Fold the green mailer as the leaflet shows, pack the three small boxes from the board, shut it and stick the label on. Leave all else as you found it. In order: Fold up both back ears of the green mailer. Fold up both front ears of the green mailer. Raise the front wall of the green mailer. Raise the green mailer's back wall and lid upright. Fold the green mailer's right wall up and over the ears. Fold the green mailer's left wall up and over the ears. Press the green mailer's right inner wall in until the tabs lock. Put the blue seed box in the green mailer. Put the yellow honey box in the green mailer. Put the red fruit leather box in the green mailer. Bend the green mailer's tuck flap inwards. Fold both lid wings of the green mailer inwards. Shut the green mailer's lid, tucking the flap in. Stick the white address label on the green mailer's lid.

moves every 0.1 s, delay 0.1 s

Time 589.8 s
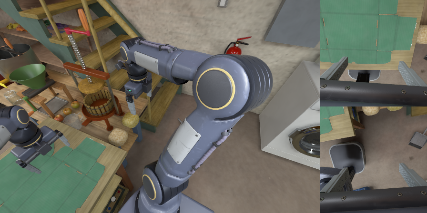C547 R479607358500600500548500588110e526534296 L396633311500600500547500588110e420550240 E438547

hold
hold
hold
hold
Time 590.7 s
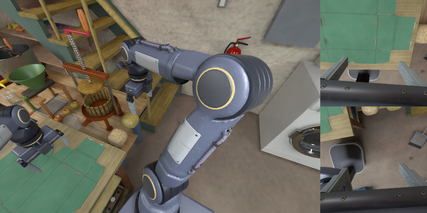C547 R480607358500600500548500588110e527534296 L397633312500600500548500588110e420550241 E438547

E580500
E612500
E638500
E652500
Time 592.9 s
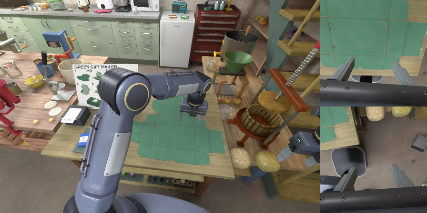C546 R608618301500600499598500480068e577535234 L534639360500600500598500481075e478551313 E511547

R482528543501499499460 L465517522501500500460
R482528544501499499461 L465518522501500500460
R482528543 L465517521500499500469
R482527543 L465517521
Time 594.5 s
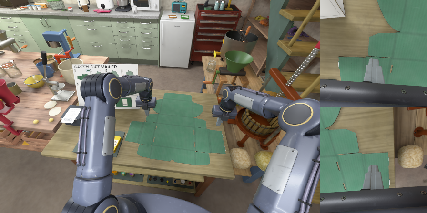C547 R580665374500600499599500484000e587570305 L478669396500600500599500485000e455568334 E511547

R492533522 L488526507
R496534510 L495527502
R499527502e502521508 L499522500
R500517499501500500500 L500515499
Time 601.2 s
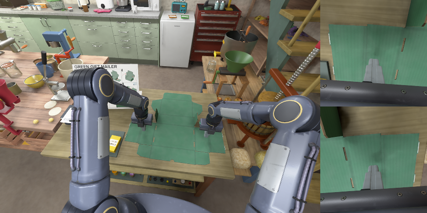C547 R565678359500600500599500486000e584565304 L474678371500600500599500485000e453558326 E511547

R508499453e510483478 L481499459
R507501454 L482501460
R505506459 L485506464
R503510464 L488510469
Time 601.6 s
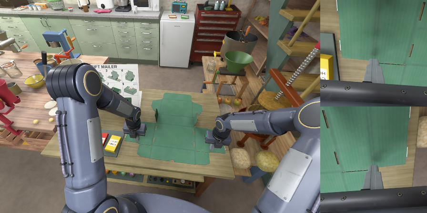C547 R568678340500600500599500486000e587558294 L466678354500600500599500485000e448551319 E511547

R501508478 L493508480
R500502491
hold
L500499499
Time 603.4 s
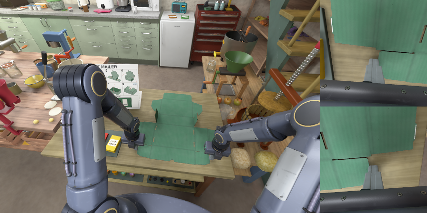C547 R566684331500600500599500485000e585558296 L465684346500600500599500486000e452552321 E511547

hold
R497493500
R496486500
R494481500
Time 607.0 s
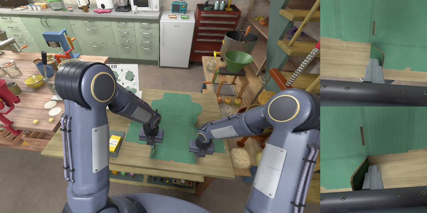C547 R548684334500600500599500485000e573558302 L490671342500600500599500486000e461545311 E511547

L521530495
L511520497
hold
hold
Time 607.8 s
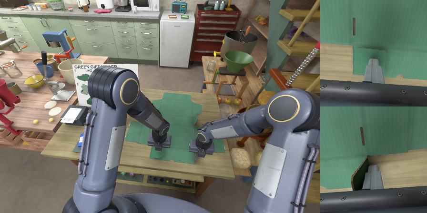C547 R548683334500600500599500486000e573558302 L498680341500600500599500486000e472552317 E511547

R504458504502484506500 L481460501501508500500
R501464507502482504530 L485463500500515500500
R499469510502482503500 L489472498500519500500
R498472511502481503500 L491480496500520500500
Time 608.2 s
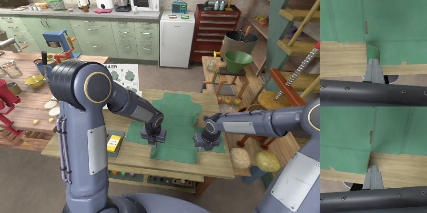C546 R550667337492600502599507509000e583553291 L491665342500600500596500472000e459544310 E511547

R494480512502482503500 L494490492500520500500
R491487513502482502500 L495494490500520500500
R487493515503482502500 L495497488500520501500
R485496517503481502500 L495498488500520500500
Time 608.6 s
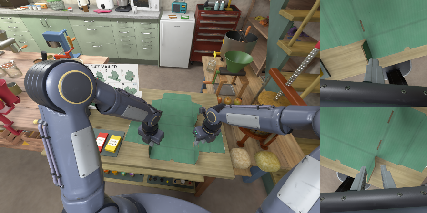C547 R547660342488599502593510534030e587553288 L488661339500600500584500446000e452541306 E511547

R484498517503482503500e504514515 L496499488500519500500
R483499517503481503500e504515515 L496499488500520500500
R484499516504482502500e502514514 L495498488500520500500
R483499516504482502540 L495498487500520500500
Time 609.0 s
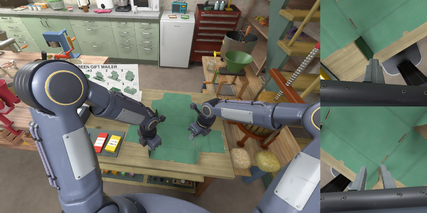C547 R541659349484599503580512558030e588558293 L487661334500600500565500424000e449541304 E511547

R483501516504482502540 L495499487500519500500
R483504515504482502540 L496500488500519500500
R483507514504482501540 L496502490500520500500
R482511513504482501540 L496504491500520500500
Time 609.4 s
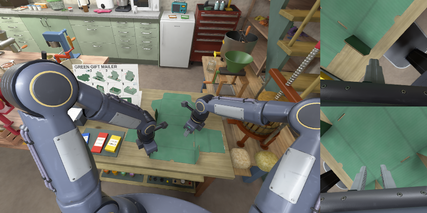C547 R534660356480598503563510577032e588563300 L485661329500600500542500409000e445540302 E511547

R481516513504481500540 L496508493500520500500
R481519512504481500540 L497511494500520500500
R481520512504481500532 L498514495500520500500
R481520511504482500500 L498516497500519500500
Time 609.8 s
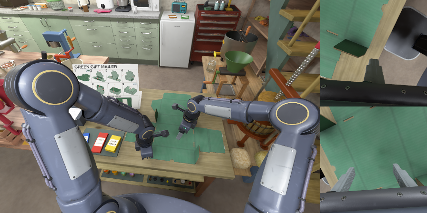C547 R526667362479598503539506592090e585571308 L483665327500600500514500401000e445541304 E511547

R481521511504482499500 L498517498500519500500
R482520510504483499500 L498517498500519500500
R489512506503490500500 L499510498500512500500
R496504502
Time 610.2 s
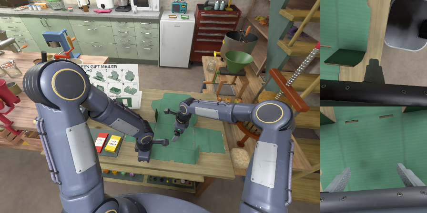C547 R519676366480598502516501599101e580580315 L483671326500600500487500401000e447544310 E511547

hold
R501499499500500500500
hold
L500500500
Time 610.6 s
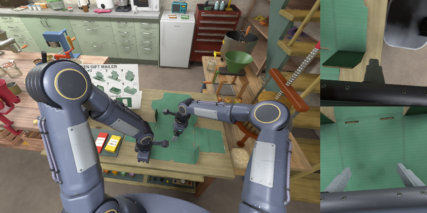C547 R519676367479598503514500599101e579581316 L483672326500600500486500401000e447545311 E511547

R500501498 L500500501
R499511499 L500500506
R499521500 L501500510
R499523500 L501500509
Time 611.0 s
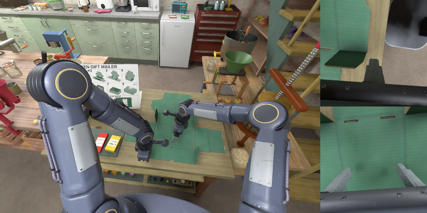C547 R518679367479598503515500599101e579582316 L483672328500600500486500401000e447545311 E511547

R500517499 L501499504
R500510498 L501496505
L502492511
L502488517
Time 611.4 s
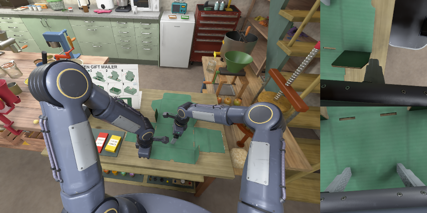C546 R518683368479598503515500599100e578585318 L483671332500600500486500401000e446546313 E511547

L503484521501500500500
L503485524
L504487527
L504491529
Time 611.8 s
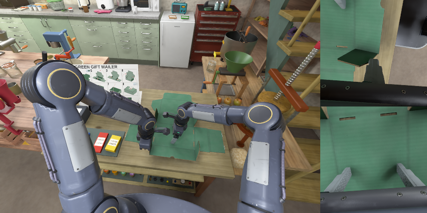C546 R518683368479598503515500599100e578585319 L484665339500600499486499401000e443546312 E511547

L504494530
R500510498500499500500 L503498530
L503502529
L503506527
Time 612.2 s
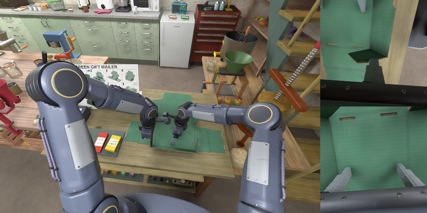C546 R518683368479598503515500599100e578585319 L486662350500600500486500401000e443548315 E511547

L503509527
L502512523
R500507498500499500510 L502512519
R500491497 L501509511
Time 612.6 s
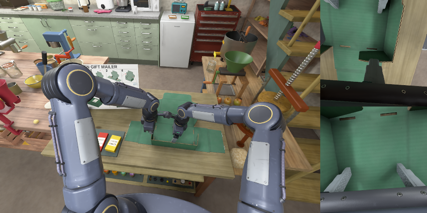C546 R518683368479598503515500599100e578585318 L487665360500600500486500401000e445552320 E511547

R500471497e505486492
R499454498e506478488
R500450496e505476487
R499457489e504476486
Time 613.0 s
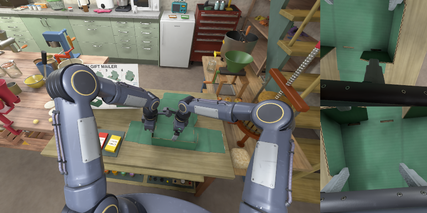C547 R518671366479598503514500599110e579580315 L488665362500600500486500401000e445554322 E511547

R498467481e505478485
R497493478
R497518481
R498535488 L499503499
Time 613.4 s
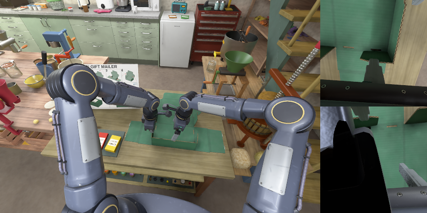C546 R517662360479598503514500599110e581571309 L488665362500600500486500401000e445554322 E511547

R499540495
R500540499
R500535499
R500529499
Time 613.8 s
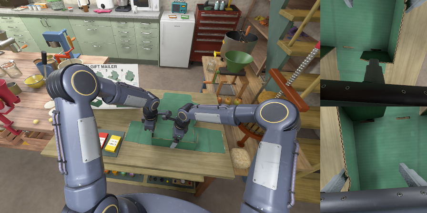C547 R517678358479598503514500599110e580577313 L488665362500600500486500401000e445554322 E511547

R500520499
R500510500
hold
hold
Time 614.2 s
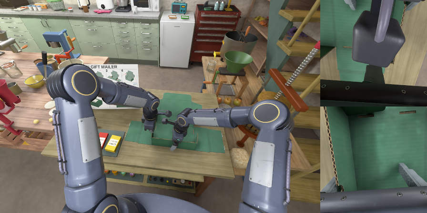C546 R517683359479598505514498599109e579580316 L488666363500600500486500401000e446554323 E511547

hold
R501508500497500500488 L500490506
R501508502 L502479516501501500500
R501508503 L505481534503501500500
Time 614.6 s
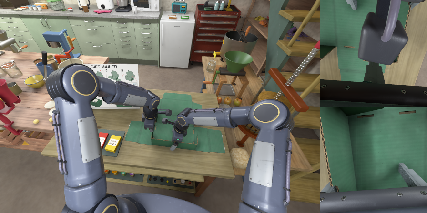C546 R517683359480598505514498599109e579580316 L488663364500600500486500401000e445554323 E511547

R501508502 L507493546503500500500
L507499554504500500500
R500508498 L507500556505500499500
L508499555505500499500
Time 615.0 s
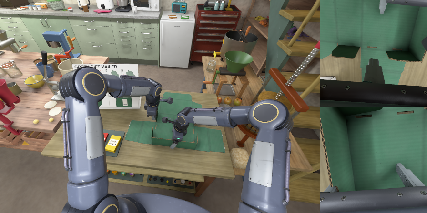C546 R517683360480598506515497599099e578580316 L491660383500600505485505401000e448559327 E511547

L508499555505500499500
L508499554505500500500
L508502553505500500500
L507514540
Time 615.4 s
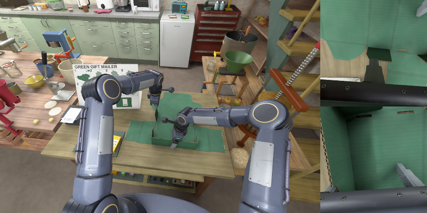C546 R517683360480598506515497599099e578581316 L494660406501599511485511402000e454571336 E511547

L504526526503500499500
L501529507
L499522493
L498508485
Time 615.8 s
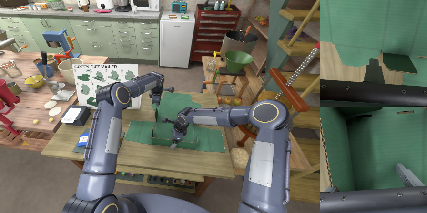C547 R517683360480598506515497599099e578580316 L495669414502599514486514402000e459583342 E511547

L497494482
L496485479
L496484475
L496486471
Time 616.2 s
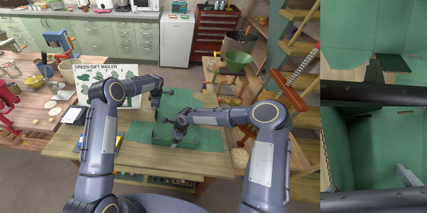C547 R517683360480598506514497599099e578580316 L494666407503599515486516402000e455573338 E511547

L496489468
L495493465
L495498465498500501500
L495504465496500501500
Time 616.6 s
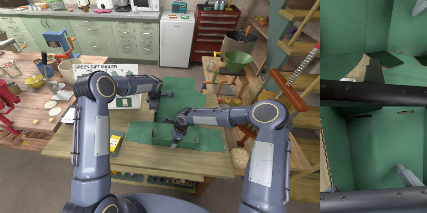C546 R517683360480598505514497599099e578581316 L493662396503599516486516402000e452566333 E511547

L495508466493500501540
L495513468490500502540
L495515471487500502540
L496512475488500502540
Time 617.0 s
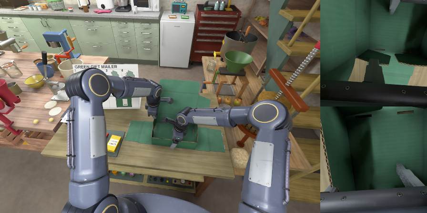C546 R517683360480598506514497599099e578581316 L491664384501600506485506401000e450561330 E511547

L496506477491500501540
L496504477492500501540
L496504479493500501533
L497505486497500501500
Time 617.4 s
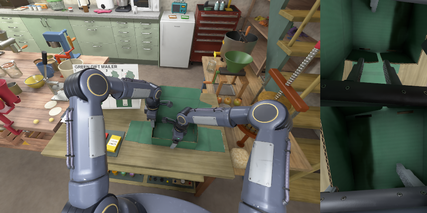C546 R517683360480598506514497599099e578581316 L490665375500600495485495401049e449562330 E511547

L498508491502500500500
L498509494504500500500
L498510493503500500487
L498510493
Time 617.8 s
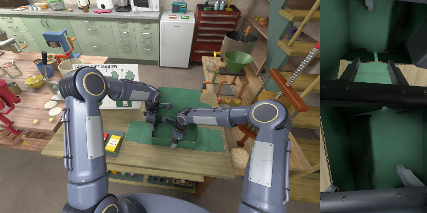C546 R517683360480598505514497599099e578581316 L489665374500600500485501401060e448559327 E511547

L498510493499500501500
hold
hold
hold
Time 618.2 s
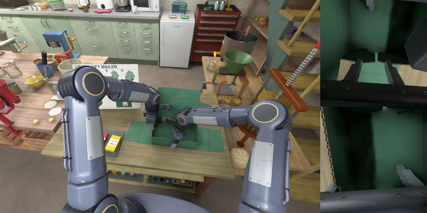C546 R517683360480598505514497599099e578581316 L489666373500600503485503401048e448558327 E511547

R500486497497500500505
R500464497e508486490
R499446498e509478485
R501445498499501500460e508476483
R509450498499504499460
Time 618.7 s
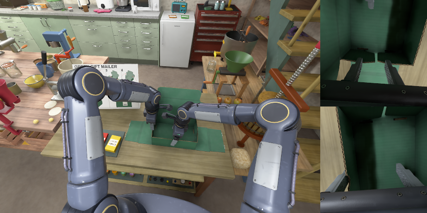C547 R517672359480598504514499599101e580575312 L489666373500600502485502401048e448558326 E511547

R520460499498509499460
R531478499498514498460
R538493499497518497460
R541502499497520496460
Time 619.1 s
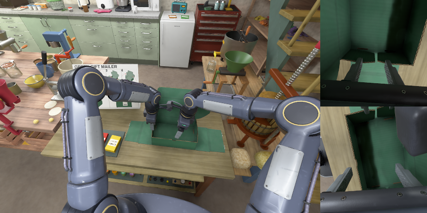C547 R524655359482598504526501597087e584566304 L489666373500600502485502401048e448558326 E511547

R541503499497519496460
R541503499498519496460
R543503500498520496460
R541503499497520496471
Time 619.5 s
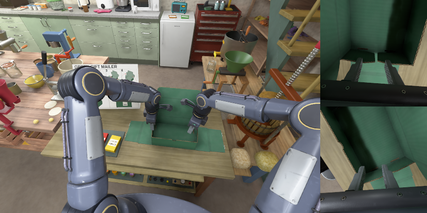C547 R541656359488599504551502586029e588563299 L489666373500600502485502401048e448558326 E511547

R540503499497519496500
R541503499497519496500e510500493
R542503499498519496500
R539504499498519497500
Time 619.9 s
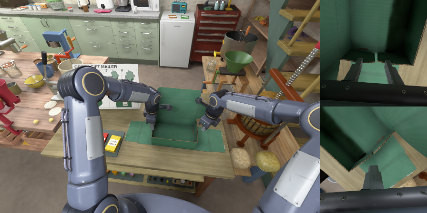C547 R558658359494600503573502568000e592561295 L489666373500600502485502401048e448558326 E511547

R536506498498520497500
R532509498498520498500
R529512497499519498500
R526515497499519498500
